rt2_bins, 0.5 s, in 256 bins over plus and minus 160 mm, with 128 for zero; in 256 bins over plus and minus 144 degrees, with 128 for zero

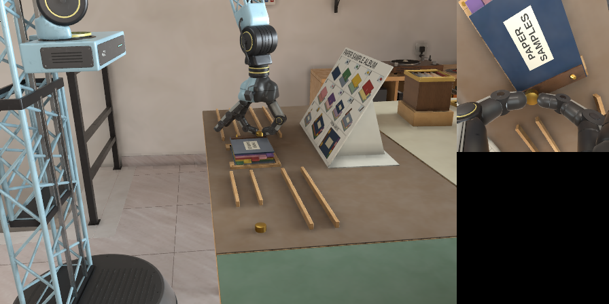R 614 -48 43, 0 0 -100, -90 44 0, 15, tips 0 -21 156, 30 126 155, 0 16 159, -30 126 155. Camera 526 -1330 448, -1 94 -34, 100 -1 -3

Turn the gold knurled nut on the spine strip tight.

0 128 128 128 128 128 128 224 128 115 134 128 128 128 128 148 141 128 128 128
